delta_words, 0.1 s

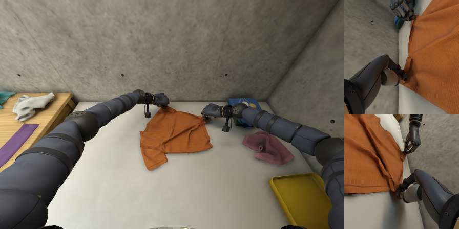R 202 611 504, -3 95 31, -87 -17 46, 0, tips 15 37 125, 21 52 126, 6 51 125, -13 47 122, -27 49 109. L -52 611 601, 7 92 40, -95 17 -24, 0, tips 11 -49 122, 22 -49 125, 5 -53 128, -13 -47 121, -28 -49 109. Base. Head 0 49. Camera 648, 0 75 66, 100 0 0

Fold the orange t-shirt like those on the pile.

R left 8 up 19 away 13 tipaway 1 ccw 1t505539479i497477489m499489494r500500500l500501500 L left 8 up 13 away 1 tipaway 1t509471482i496521490m500516492r500500500l500500500 B500500500
